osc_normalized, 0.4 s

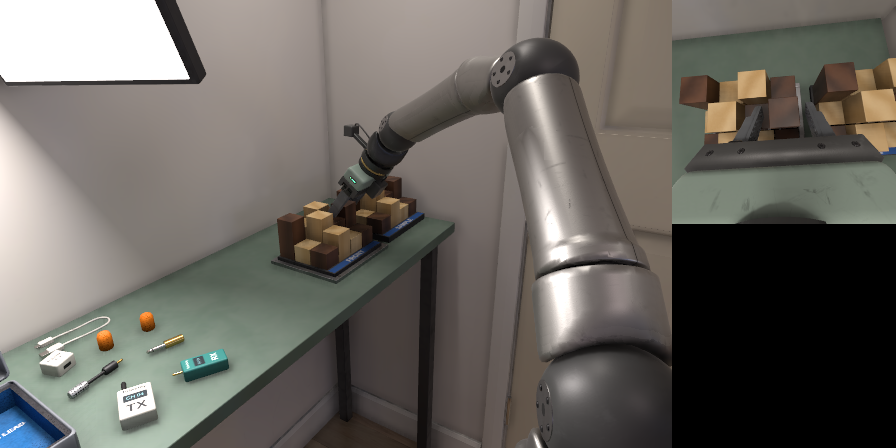R 632 -433 93, 62 1 -79, 1 -100 0, 60. Base. Camera 19 384 462, 57 -73 -37, -80 -60 -5

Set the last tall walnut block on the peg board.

[-0.102, 0.012, 0.273, 0.000, 0.070, -0.136, -0.10, 0.000, 0.000, 0.000]
